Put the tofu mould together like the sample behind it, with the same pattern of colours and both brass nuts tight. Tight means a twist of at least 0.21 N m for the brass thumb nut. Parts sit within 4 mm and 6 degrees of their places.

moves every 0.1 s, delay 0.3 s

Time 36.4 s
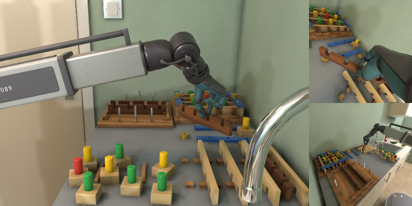C517 R541572456493599513587500549000t515538622i516560622m507532570r492529564l483531556e498528432

R468501544500479501500
R467500544500480501500
R467500545501480500500
R467501544501480500500
R467501544501480501500
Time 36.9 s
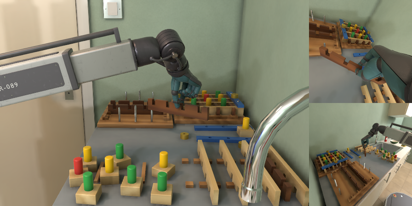C517 R524572478489599509564500576000t515537622i516560622m507532570r492529564l483531556e490528446

R468501544500480501500
R467500544500479501500
R467501544501479501500
R468506543501480501500
R470512540501482501500
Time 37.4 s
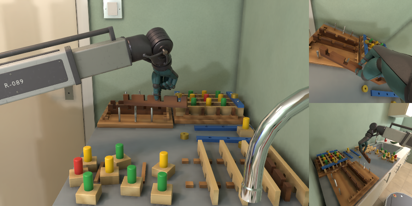C517 R509572499487599505537500593000t515537622i516560622m507532570r492529564l483531556e484528464

R480523526500488501500
R492530512
R499528502501499500500
R501518500
R501509499
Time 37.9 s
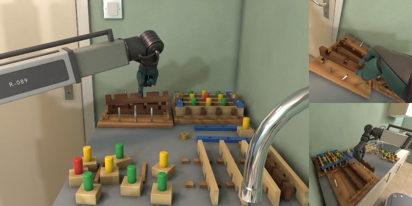C517 R492577522485599500502501600000t515537622i516560622m507532570r492529564l483531556e480532483

hold
hold
hold
hold
hold
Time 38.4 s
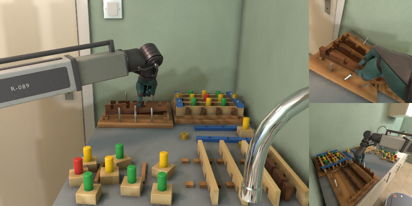C517 R491586522485599500501500600000t515537622i516560622m507532570r492529564l483531556e480540483

R501499498
hold
hold
R501500499
hold
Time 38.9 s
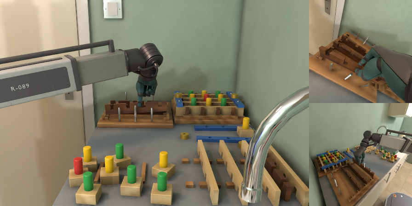C517 R491585522485599500502500600000t515537622i516560622m507532570r492529564l483531556e480540483

hold
R501502499501501502500
R501504499502502503500
R502506498502502503500
R501504498501502501500t503511496
R501502499
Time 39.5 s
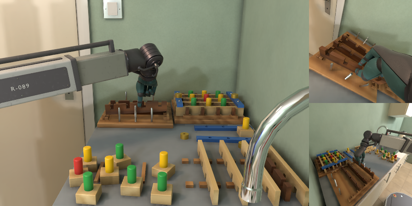C517 R491586522485599501502500600000t515537622i516560622m507532570r492529564l483531556e480540482

R500502500
R501504499
R501505499
R500505499
R499505499
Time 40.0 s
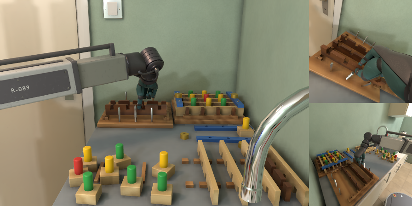C517 R491588522483598503505498600000t516537622i516560622m507532570r492529564l483531556e480543481

R500505499500500501500
R501500499500500500500
hold
hold
hold
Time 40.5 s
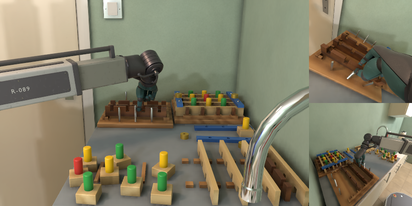C517 R491590522482598503505498600000t516538622i516560622m507532570r492529564l483531556e480545481

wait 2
R500496499
R500494499
R500495500
hold
R501499499
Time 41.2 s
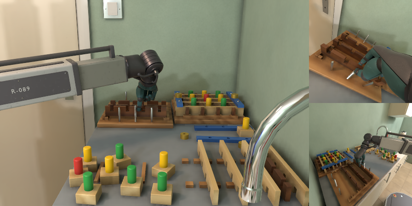C517 R491590522483598503505498600000t516537622i516560622m507532570r492529564l483531556e480544481

hold
hold
R501498499t500511496
R501496499500499500500
R502497500500497501500
R503500500500495502500
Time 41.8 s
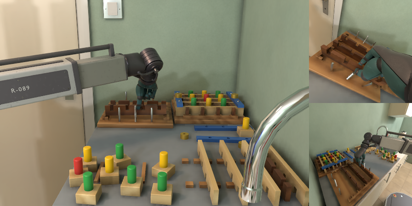C517 R491588522483598503505498600000t516537622i516560622m507532570r492529564l483531556e479543481

R503501500500496501500
R501502499
R500503499
R501505499
R501505499
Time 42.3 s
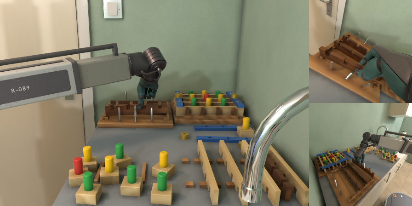C517 R491588522481598502499498600000t515538622i516560622m507532570r492529564l483531556e482542482

R500505499
R499505499
R500505499500500501500
R501500499500500500500
hold
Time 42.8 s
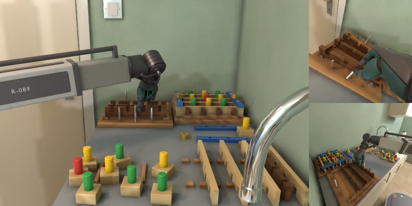C517 R491590522481598502499498600000t515538622i516560622m507532570r492529564l483531556e482544482

hold
hold
R500499499
hold
hold
R501497500
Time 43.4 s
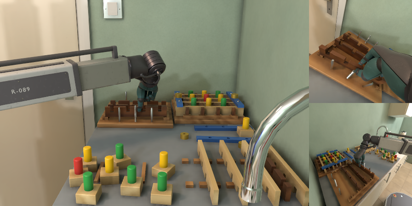C517 R491590522482598502499498600000t515538622i516560622m507532570r492529564l483531556e482545482

R501494499
R500495499
hold
Rt503511496
hold
